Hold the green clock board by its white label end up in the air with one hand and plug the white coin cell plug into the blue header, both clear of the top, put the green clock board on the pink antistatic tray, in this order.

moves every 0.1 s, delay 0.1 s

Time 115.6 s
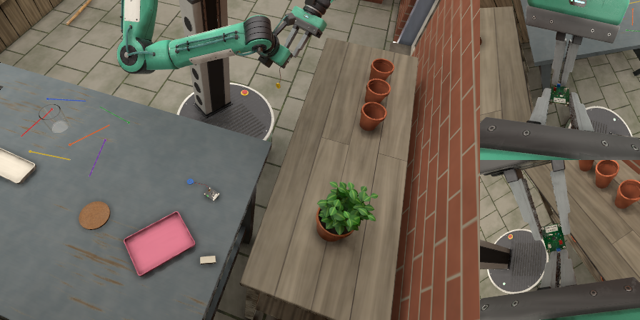C557 R532677460541580543572500431003e421661446 L536672464452571449427500569029e588670574

R498502500
R497503499
R495504497
R494506495
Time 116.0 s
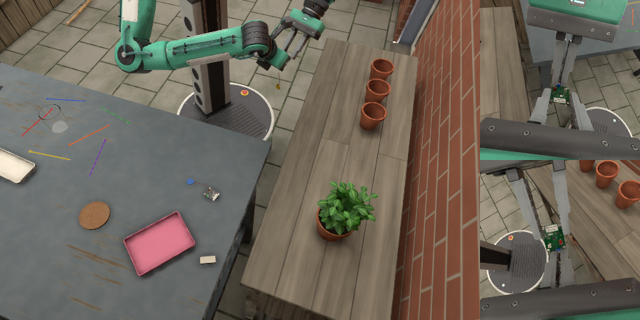C557 R531679459542578545573500431003e419661447 L535673463451571449427500569029e587670573

R492508493
R488511489499499500500
R484513485499498500500
R484511484497492499500
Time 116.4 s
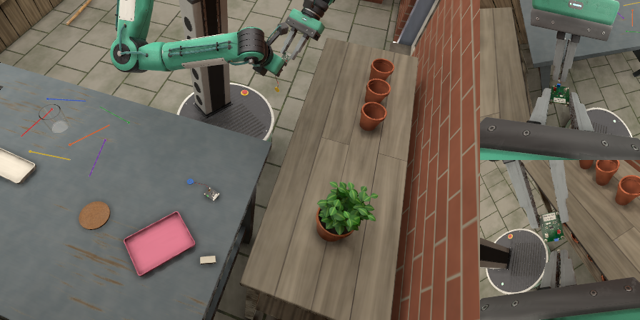C557 R528682456542578545573500432003e416660447 L535673463451571449427500569029e587670573

R485507483494486498500
R487503485492483497500
R489501486492482497500
R489500488492482497500
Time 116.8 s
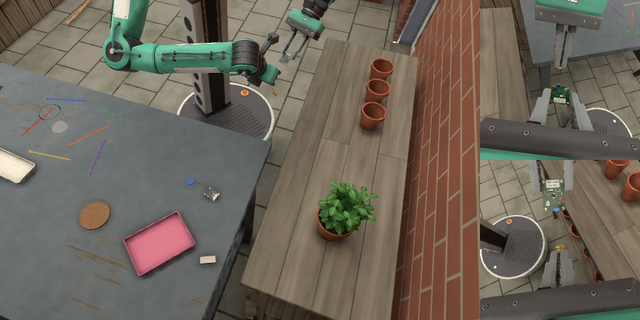C557 R522686448537580546583493445003e413657445 L535673463451571449427500569029e587670573

R489500488493482497500
R489500487493482498500
R490500487492482498500
R490500487492482497500
